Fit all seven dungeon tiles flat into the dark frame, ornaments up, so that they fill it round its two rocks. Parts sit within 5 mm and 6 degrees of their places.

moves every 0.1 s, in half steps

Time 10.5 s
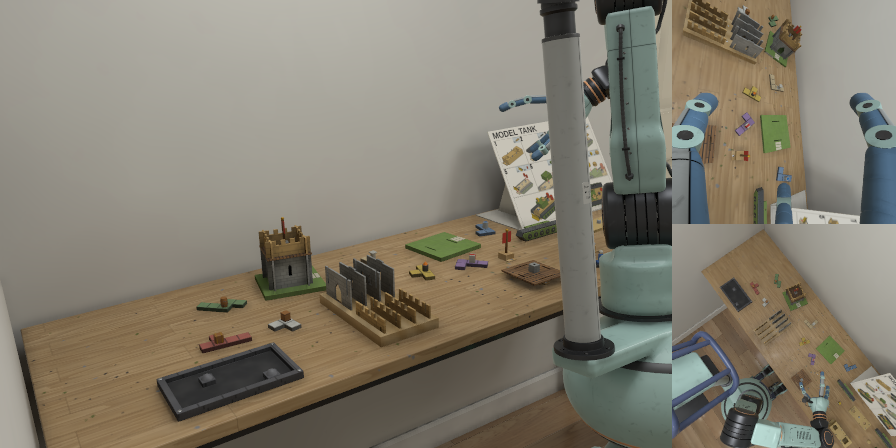C519 R601574601420557515496469595142t500418647i571541647m429541647e617499522

Rt500501500i499500500m501500500
R500502504t500512500i490494500m510494500
R499504510498502500500
R497510527498504496500t500510499i491495499m509495499
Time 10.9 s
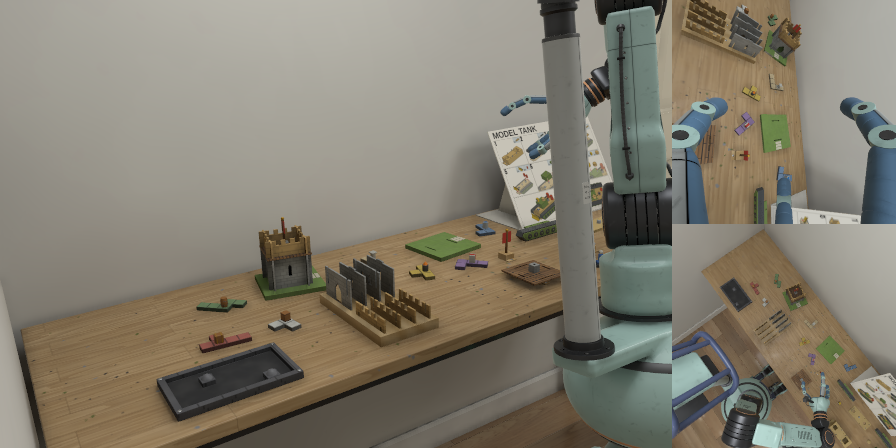C519 R601575603420558516497470595125t500429647i561535647m439535647e618500522

R496516547495506495500t500507499i491495499m509495499
R494524569497512488500t500506500i490495500m510495500
R494532585500518482500t500505500i490494500m510494500
R491534594503522475500t500506500i489494500m511494500
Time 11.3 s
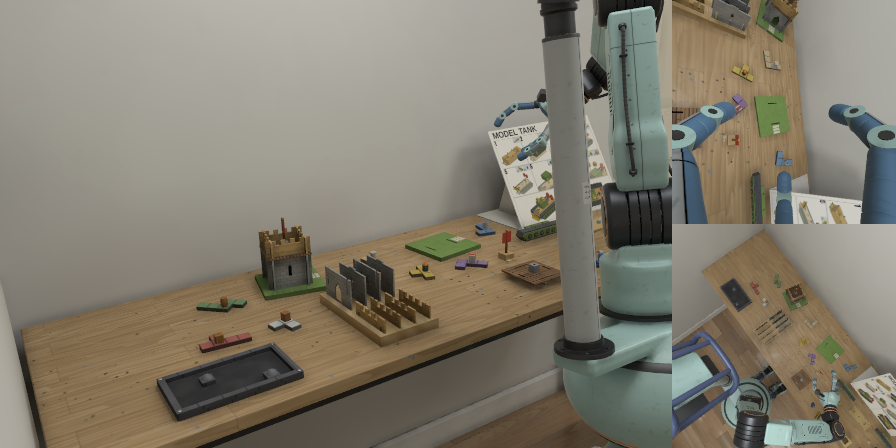C519 R600580617427565520501472596106t500436647i552530647m448530647e620501530

R491534594507526471500t500507500i490494500m510494500
R491532592508528467500t500508500i490494500m510494500
R492530586506526465500t500508500i490494500m510494500
R492528586497522462500t500509500i490494500m510494500
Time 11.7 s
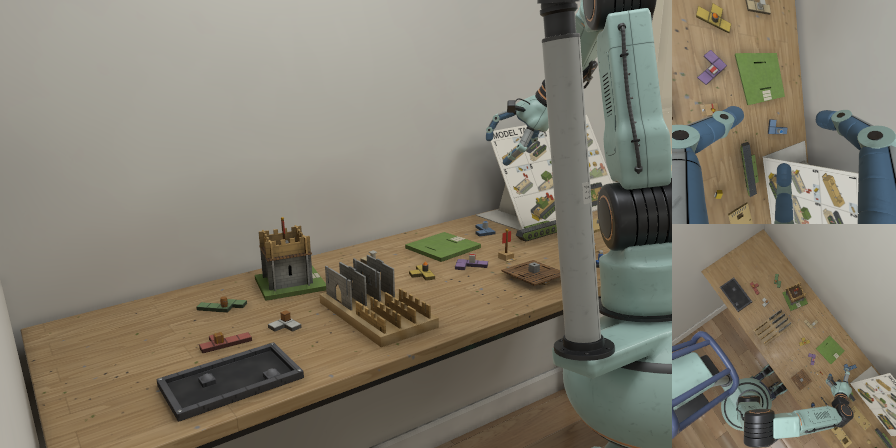C519 R599588637449579534511467594081t500445647i540523647m460523647e620502537

R490526584487520461500t500509500i490494500m510494500
R492526580480518464500t500511500i490494500m510494500
R491526578476516465500t500512500i489494500m511494500
R492528582472516465500t500512500i490494500m510494500
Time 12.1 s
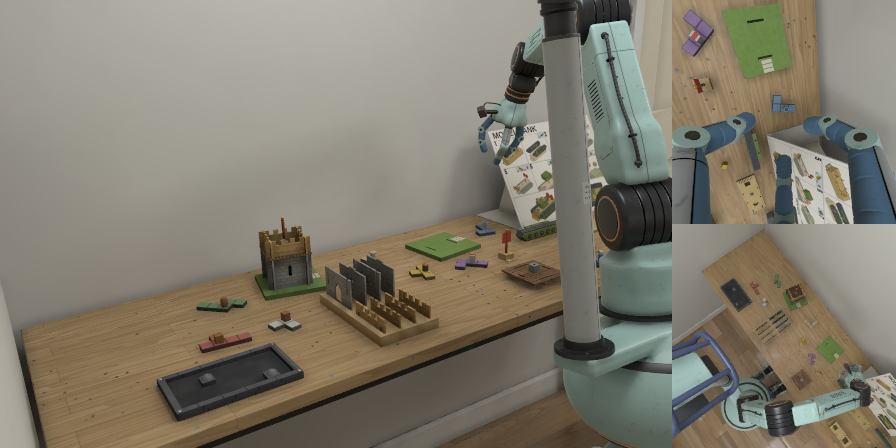C519 R597595656480595523516480597051t500460647i526515647m474515647e617510555

R492532588468518468500t500512500i495497500m505497500
R494546581471516475500t500512500i496497500m504497500
R495564571476514483500t500506500i499499500m501499500
R496582549482510488500t500505498i489494496m511494496
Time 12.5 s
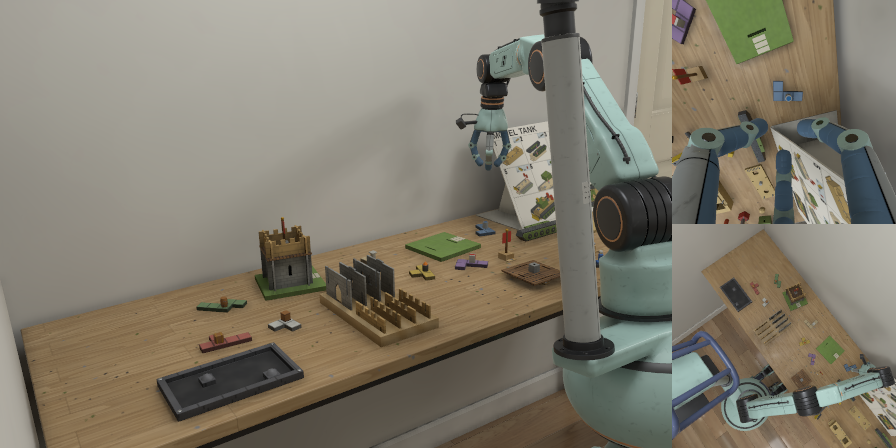C519 R596608672498600502525498597035t500472647i521512647m479512647e612533582

R499598528t500505500i499500500m501500500
R499600512498502498500t500507498i492496497m508496497
R500596504t500513496i486492493m514492493
R498578502t500500501i503502501m497502501
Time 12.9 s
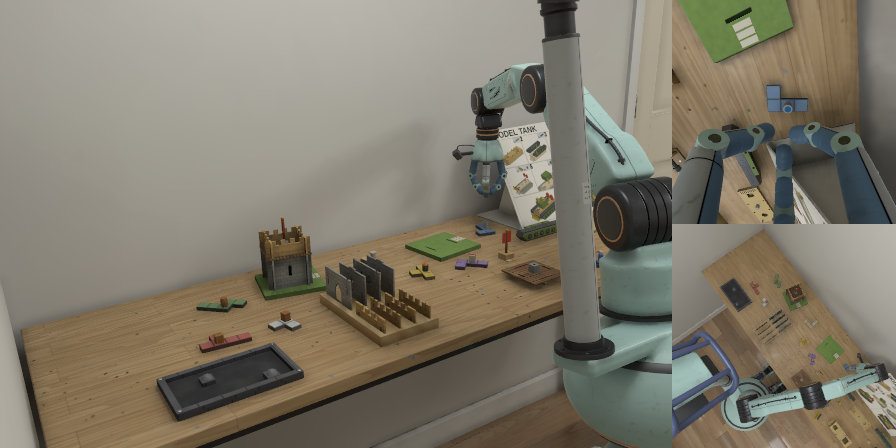C519 R596629674501600499526501597010t500483643i510506642m491506642e610546590

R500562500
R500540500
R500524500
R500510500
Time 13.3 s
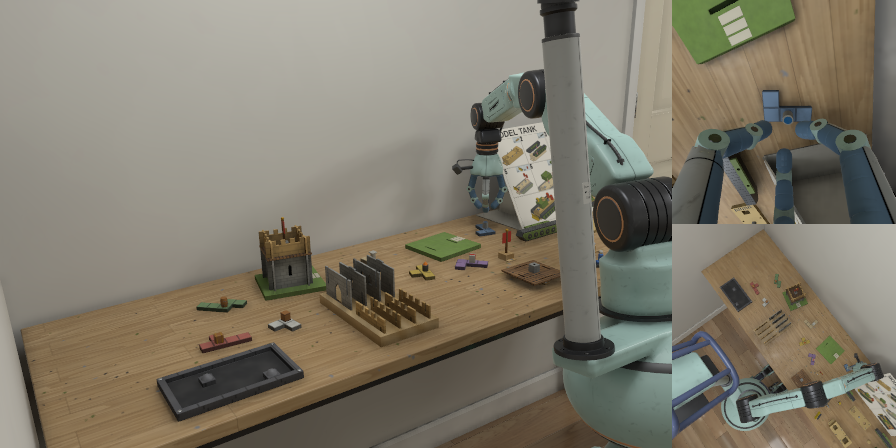C519 R596637674500600500526500597029t500477647i519512646m481512646e610549592

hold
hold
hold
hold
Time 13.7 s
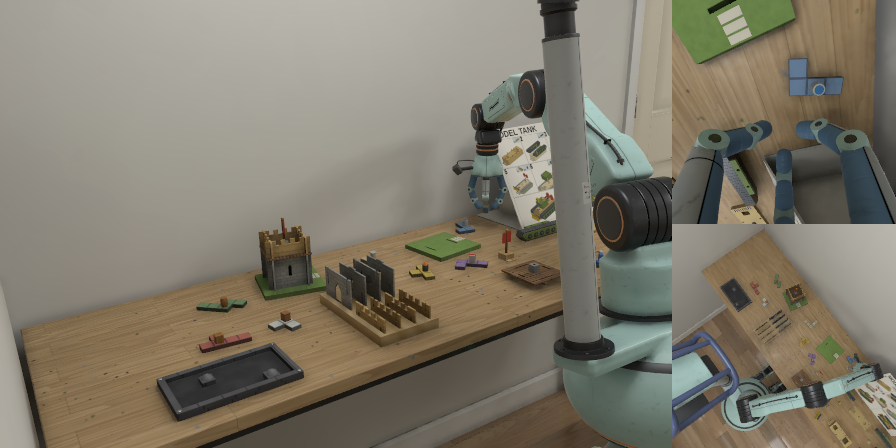C519 R596637674500600500526500597030t500477647i520512646m480512646e610549592

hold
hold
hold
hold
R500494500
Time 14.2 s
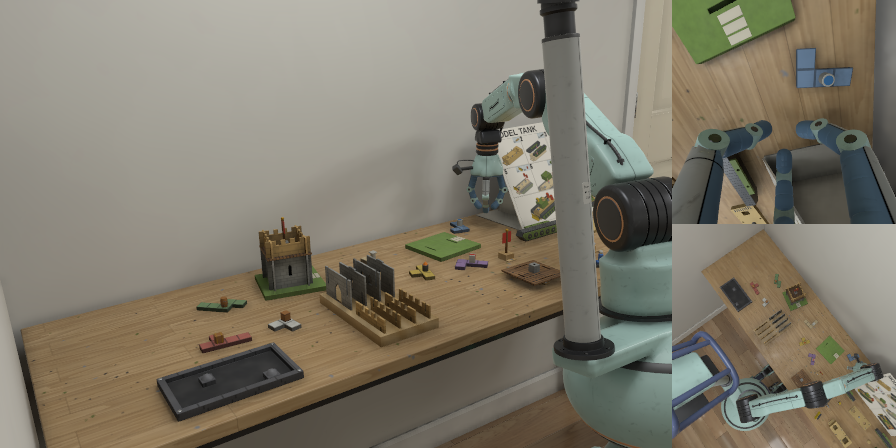C519 R596637674500600500526500597030t500477647i520512646m480512646e610549592

R500484500
R500466500504500502500
R500446498508500501500
R500424496514500502500
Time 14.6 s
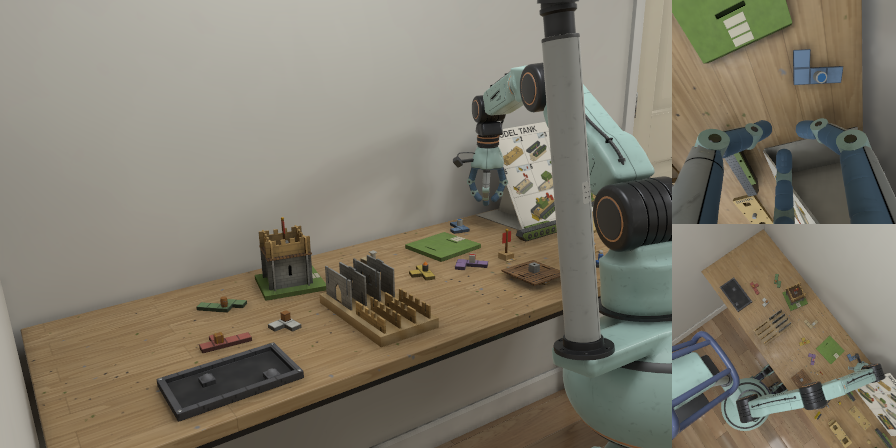C519 R596630674500600503526497596030t500477647i520512646m480512646e610544589

R500410496523500505500
R502402496533500506500
R502402496539500507500
R502414496535500506500
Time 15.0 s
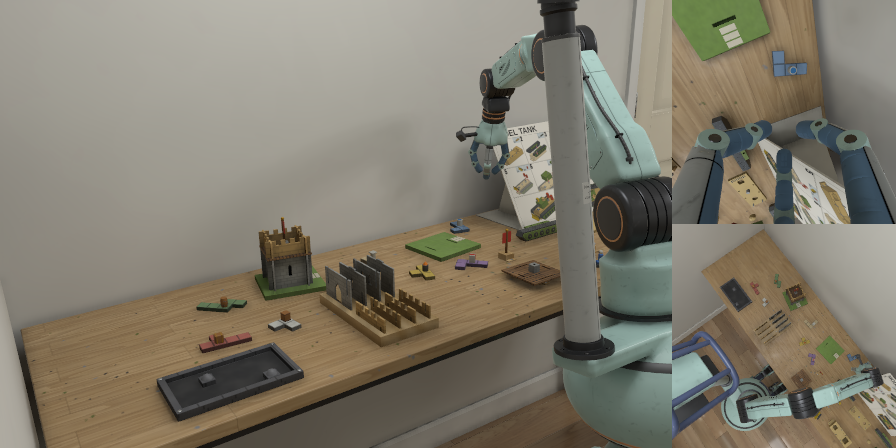C519 R596612674496597522527479594030t500477647i520512646m480512646e612525575

R502432496529500505500
R500454498519500504500
R500474500510500503500
R500490500
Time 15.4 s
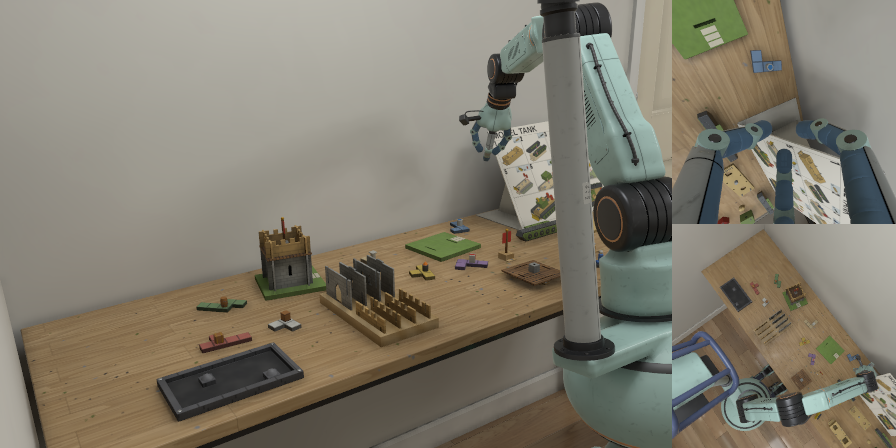C519 R596598674493591541528463589030t500477647i520512646m480512646e613517565

hold
R500500500
hold
hold
B506500500
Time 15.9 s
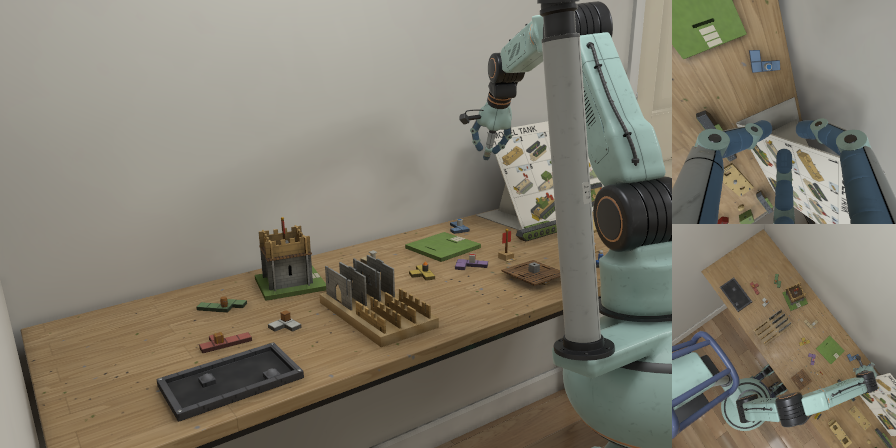C519 R596597674492591541528462588030t500477647i520512646m480512646e613517565

B513500500
B514501500
hold
hold
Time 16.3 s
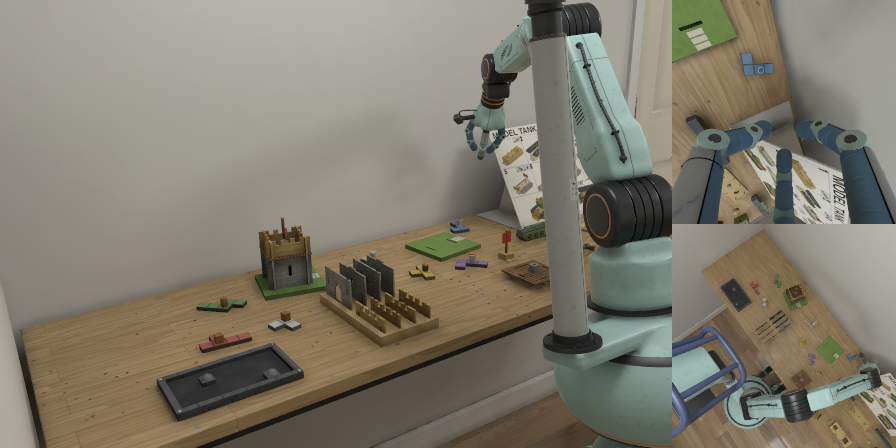C519 R594598679493591541528463589030t500477647i520512646m480512646e611517569

hold
hold
hold
hold
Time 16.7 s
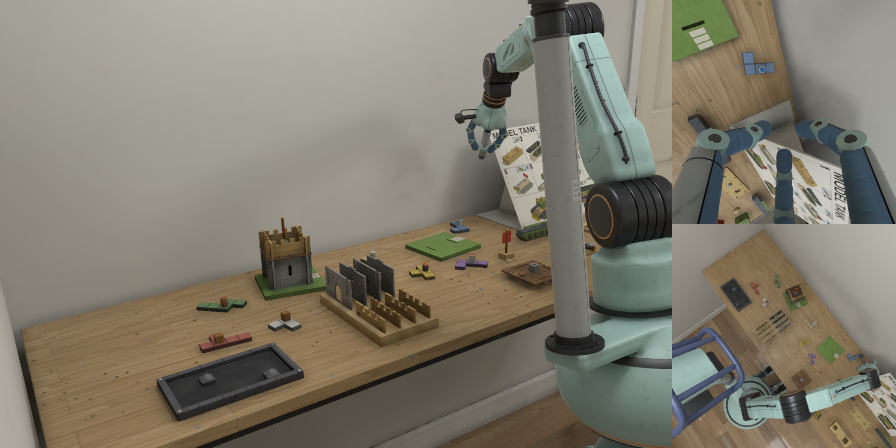C519 R594598678493591541528462588030t500477647i520512646m480512646e611517569

hold
R498506500
R494516501498500500500
R490532501494498499500
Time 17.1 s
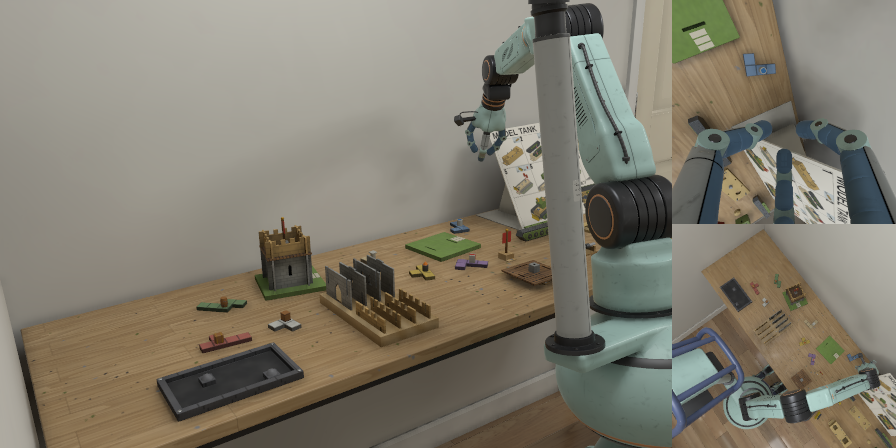C519 R594599678492591541528463589030t500477647i520512646m480512646e611518569

R484550504490498497500
R478574505481498496500
R472592505473496497500
R471600510469496498500
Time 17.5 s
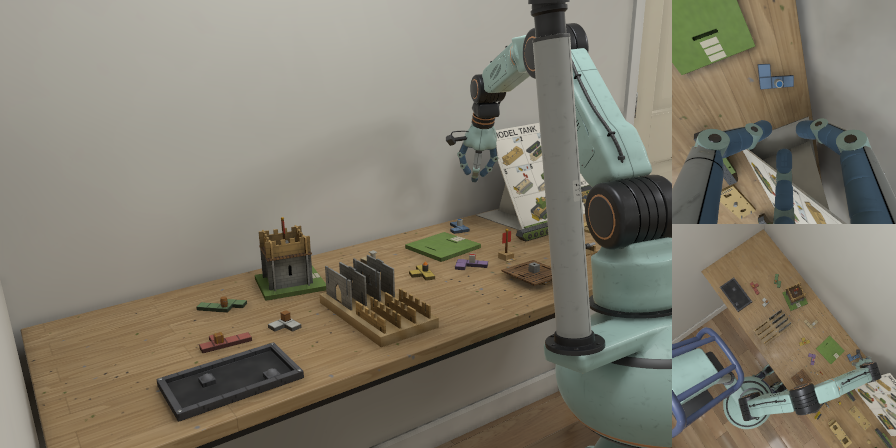C519 R589614678494596528525475593030t500477647i520512646m480512646e608527579

R471598512471496497500
R470588516477498497500
R472570519484498498500
R476554519490498499500
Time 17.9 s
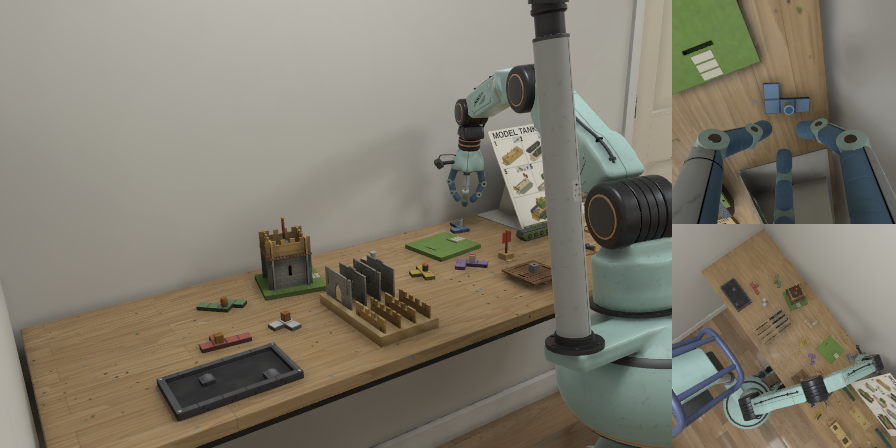C519 R582635681496600509522493597030t500477647i520512646m480512646e604546593

R482538518
R488522514
R493512507500500502500
R496504502
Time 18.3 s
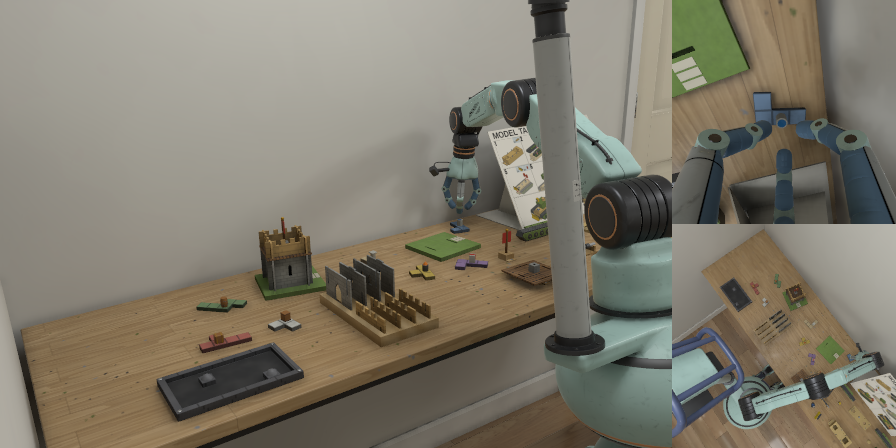C519 R580639684495600508522494597030t500477647i520512646m480512646e602554597

R500500500500500500500
R500500500
hold
R500502500
R502514500
R502528500500498502500
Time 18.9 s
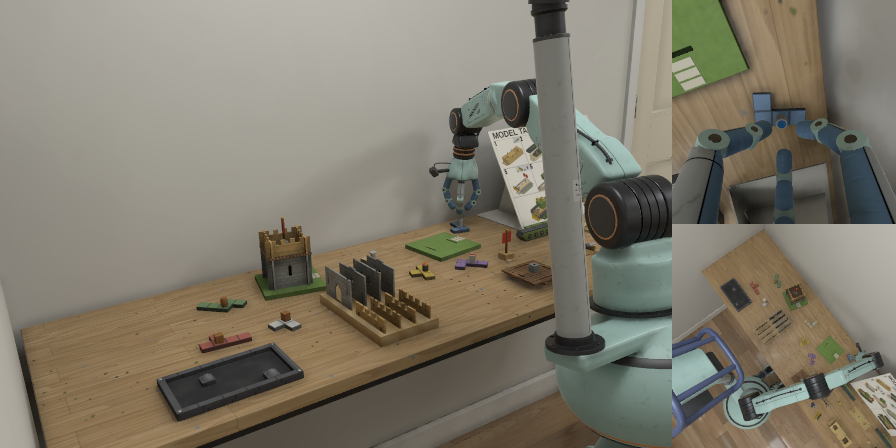C519 R580640684495600508522494597030t500477647i520512646m480512646e602555597

R502536502
R500536500500500500500
R500532500
R500524500
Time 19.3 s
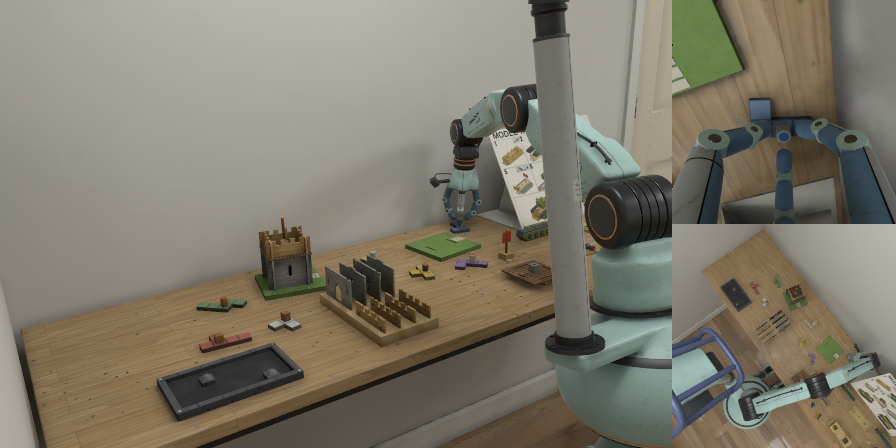C519 R580648684495600508522494597030t500477647i520512646m480512646e602558598

R500514500
hold
hold
hold
Rt500510500i494496501m506496501
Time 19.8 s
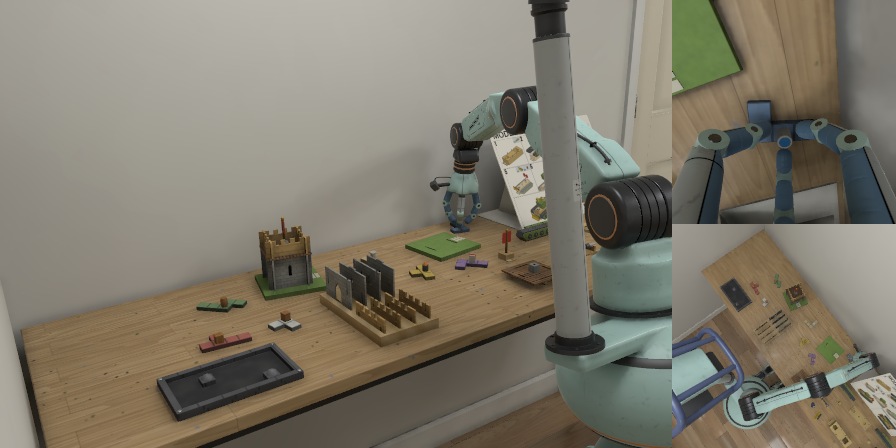C519 R580650684495600508522494597030t500477647i520512646m480512646e602559599

hold
Ri494496501m506496501
Ri494496499m506496499
hold
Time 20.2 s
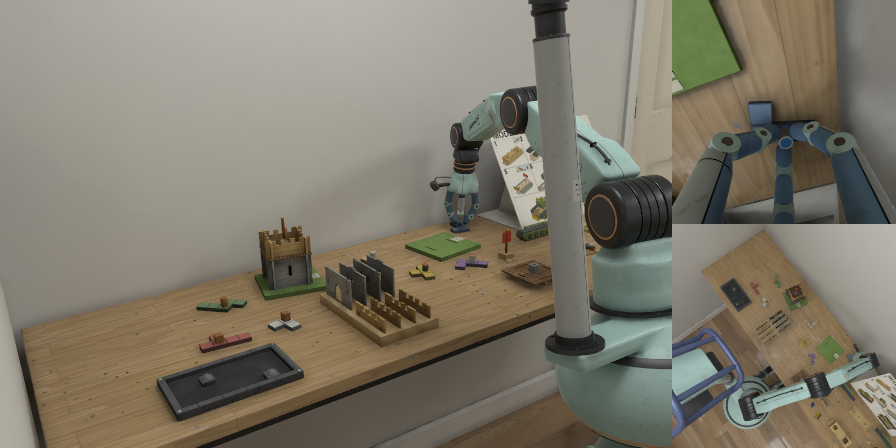C519 R580650684495600508522494597013t500486647i513507648m487507647e602559599

Ri494497499m505497499
Ri492496498m507497498
Rt500501499i489495496m510496497
Ri487495494m512496495
Rt500503498i487496493m513496494
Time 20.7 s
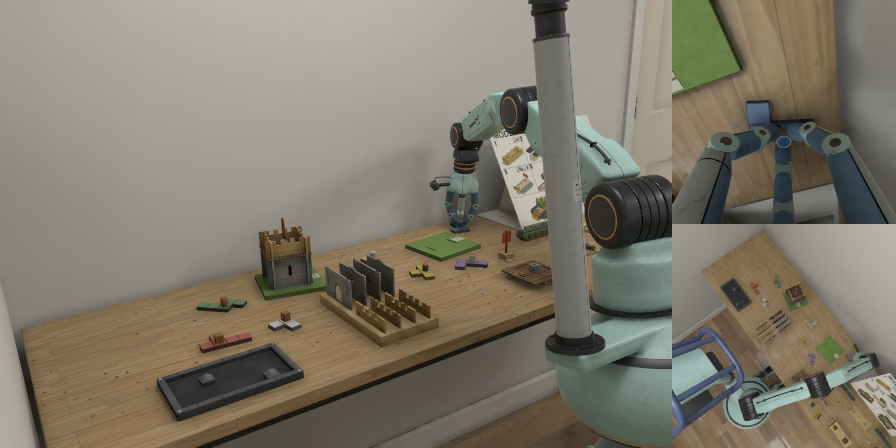C519 R580650684495600508522494597012t500485647i512506648m488506648e602559599

Rt500505498i487497493m514497493
hold
R500498500
R500490500
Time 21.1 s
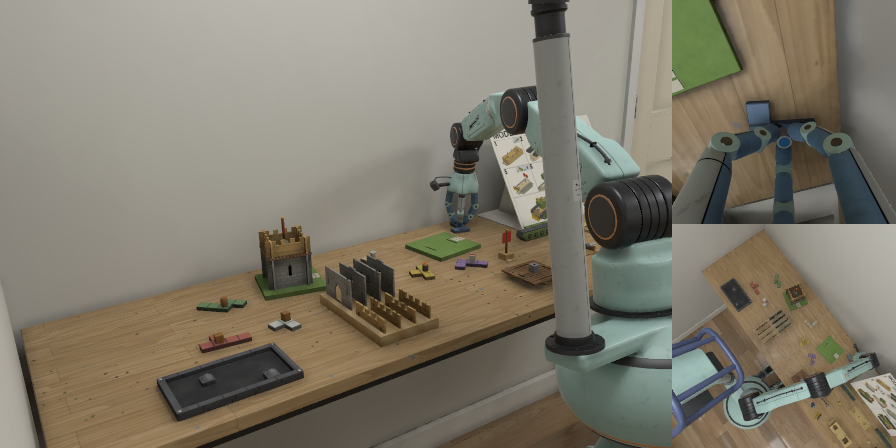C519 R580650684495600508522494597011t500486647i512506648m489506648e602559599

R500478500
R500454500
R500430500
R500420500
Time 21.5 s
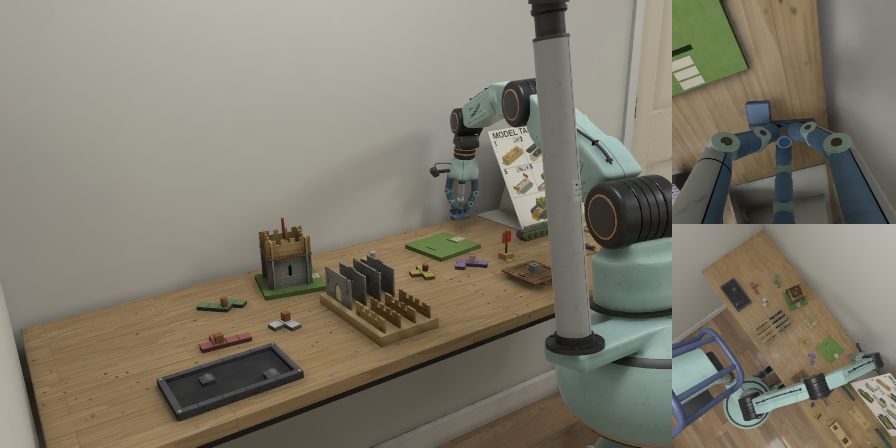C519 R580638684495600508521493597011t500486647i512506647m489506648e602554597

R500426500
R500454500
R500486500
hold
hold
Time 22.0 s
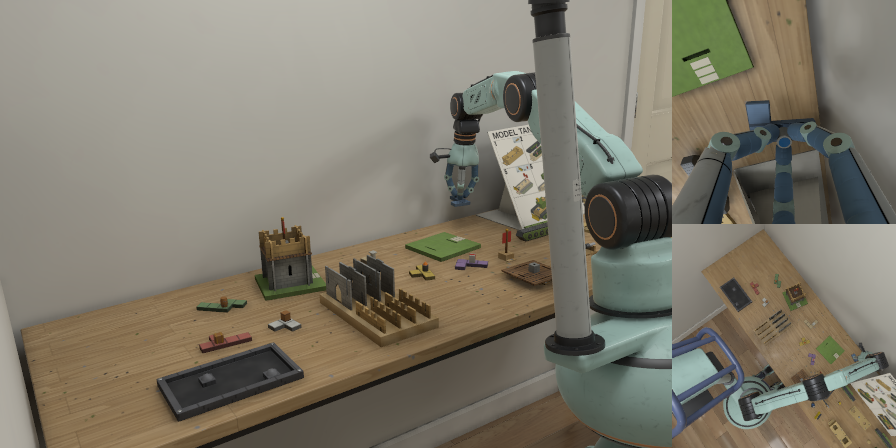C519 R580630684495600508521494597011t500486647i512506647m489506648e603551596

R503500496
R507500489
R511500478
R516500470
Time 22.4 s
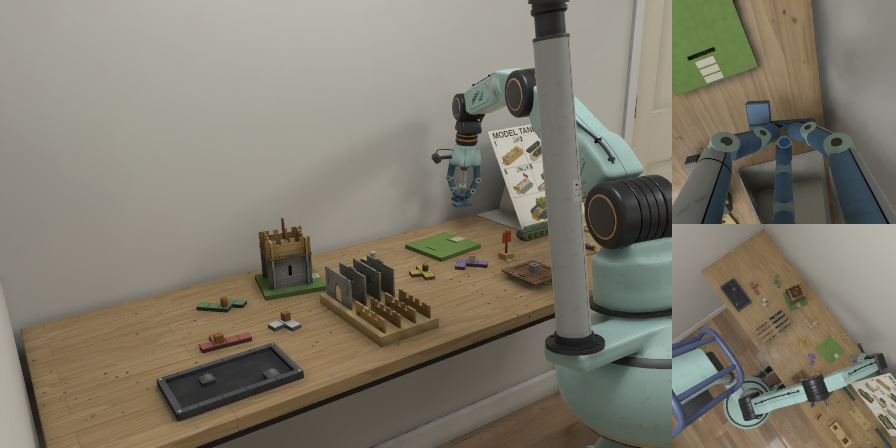C519 R581630681495600508522494597011t500486647i512506647m489506648e604547594

R520500463
R522500463
R517500474
R510500485
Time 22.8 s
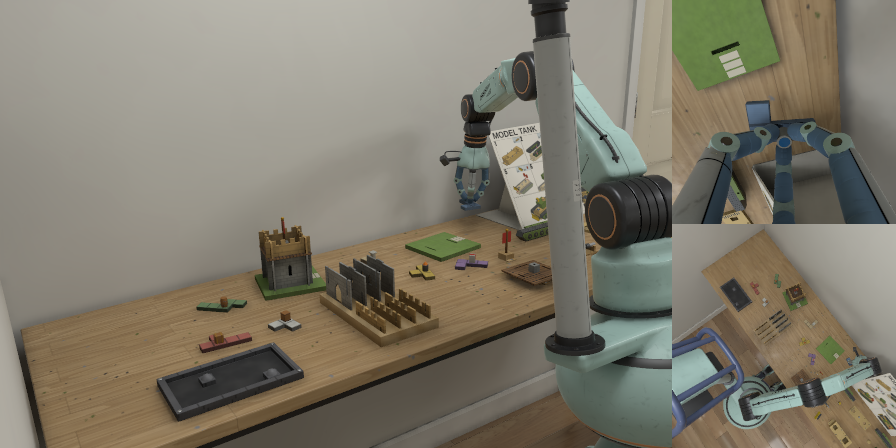C519 R585630675495600508522493597011t500486647i512506647m489506648e605539589

R503500494
hold
hold
hold
B500502500
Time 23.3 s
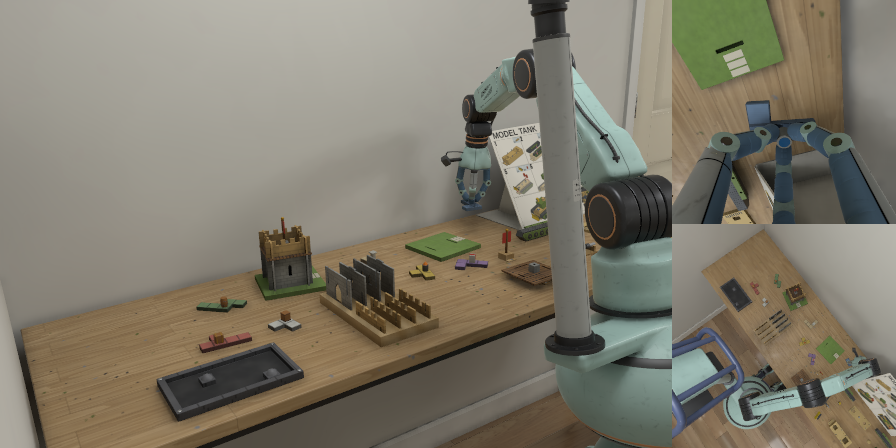C519 R586630673495600508522494597011t500486647i512506647m489506648e606538588

B499506500
B498511500
B498515500
B497519500
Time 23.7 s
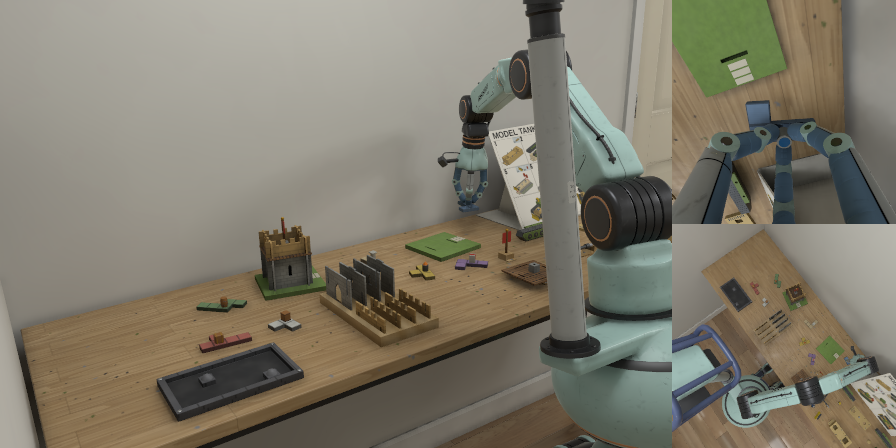C519 R583630671495600508522494597011t500486647i512506647m489506648e602538586

B497522500
R500498498 B496526500
B496529500
B495532500
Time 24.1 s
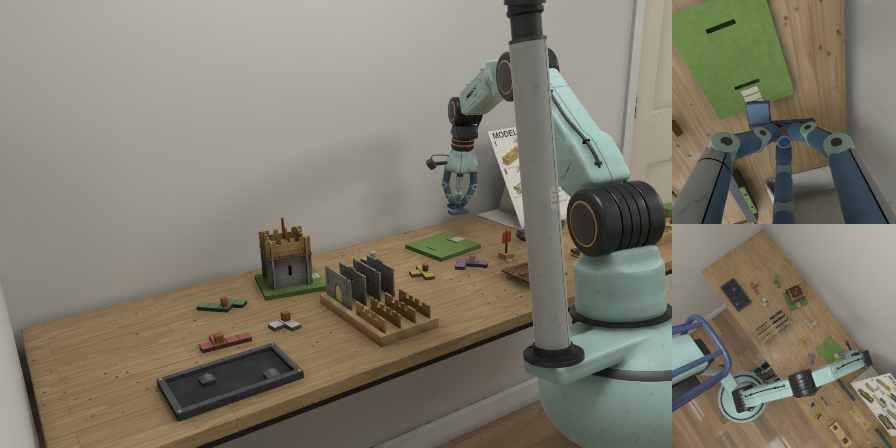C519 R574630664495600508522494597011t500486647i512506647m489506648e593538579

B495534500
B495535500
B495536500
B494537500
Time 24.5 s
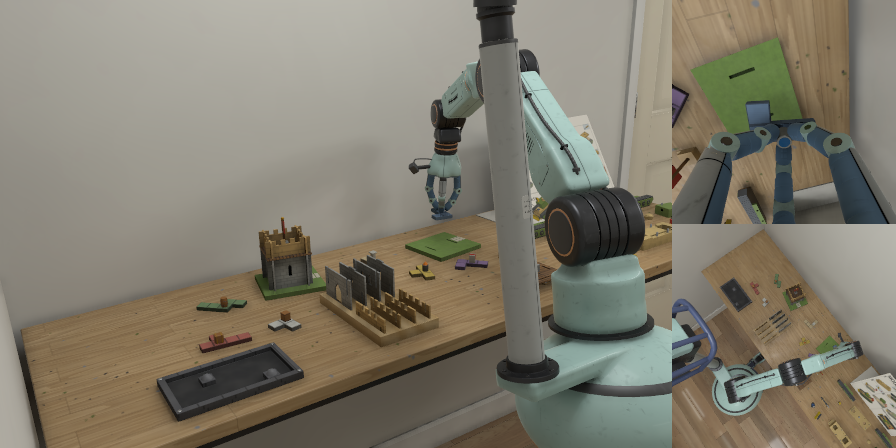C519 R563630656495600508522494597011t500486647i512506647m489506648e580538570

B494537500
B495536500
B495536500
B495535500
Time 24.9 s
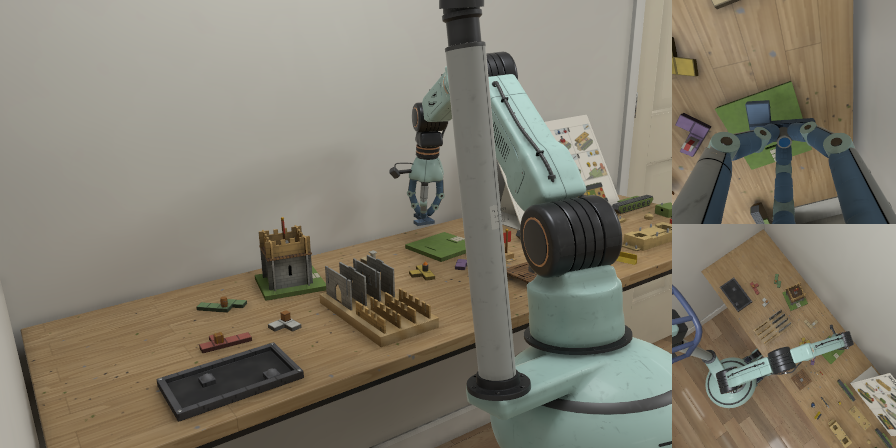C519 R548630645495600508522494597011t500486647i512506647m489506648e567538560

B495534500
B495531500
B495528500
B496525500
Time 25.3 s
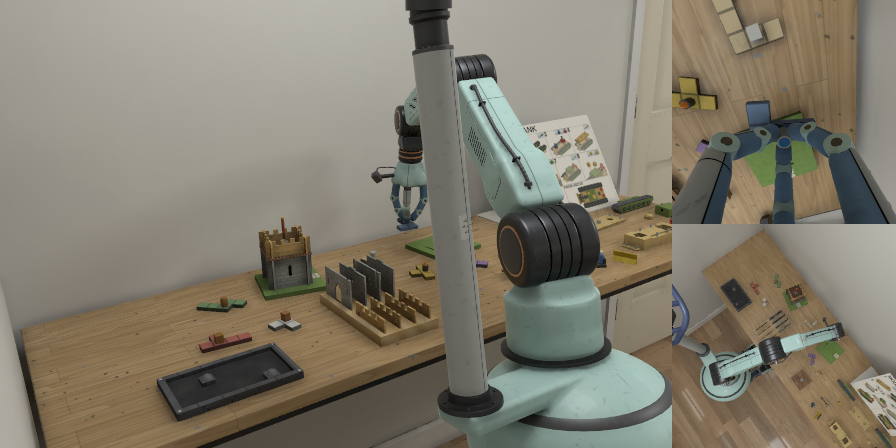C519 R536630637495600508522494597011t500486647i512506647m489506648e556538552

B497522500
B498518500
B498513500
B499509500
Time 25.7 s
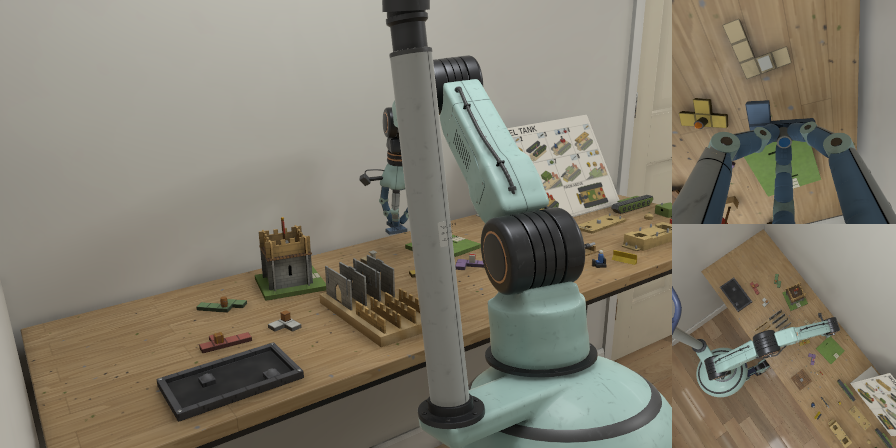C519 R530630632495600508522494597011t500486647i512506647m489506648e549538547

B499505500
hold
hold
hold
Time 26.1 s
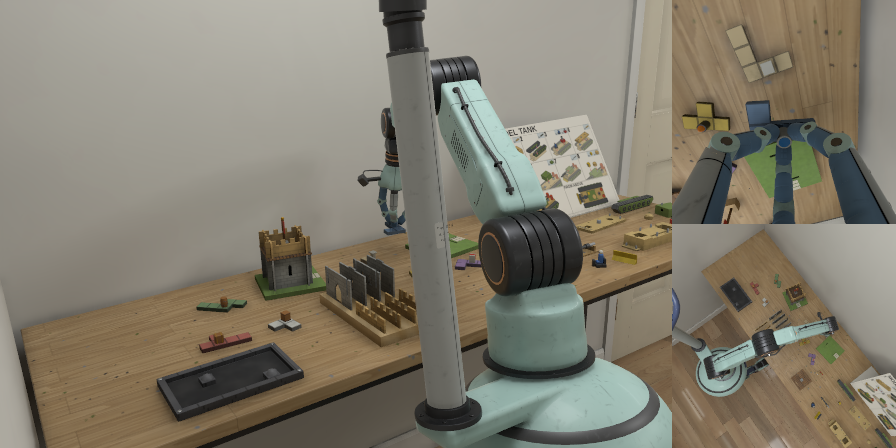C519 R529630631495600508522494597011t500486647i512506647m489506648e548538546

hold
hold
R495498495
R490494485
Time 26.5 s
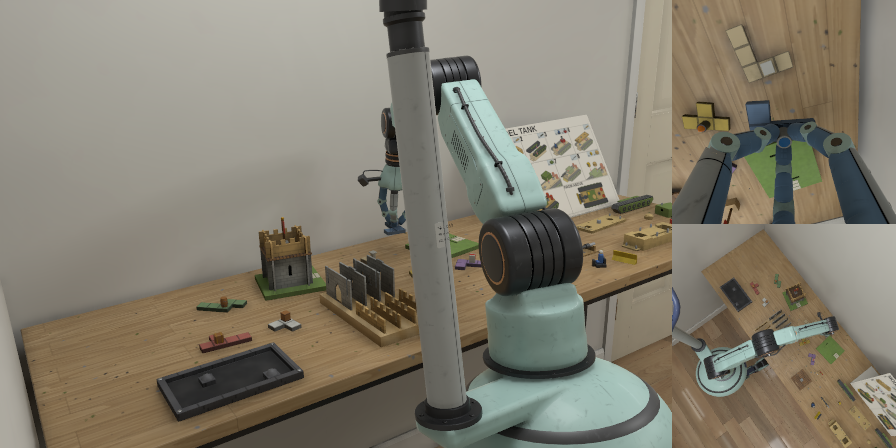C519 R529630631495600508522494597011t500486647i512506647m489506648e548537546

R478486466500498500500
R465478446
R450472423500498500500
R441466408500496500500
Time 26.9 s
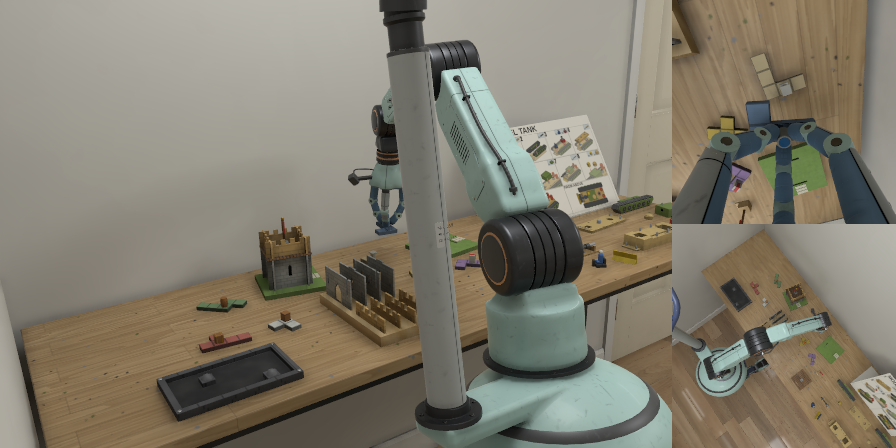C519 R523627622495600508521493598011t500486647i512506647m489506648e546528537

R433460399500496500500
R431460398498496500500
R431460396498496500500
R429462394498496500500
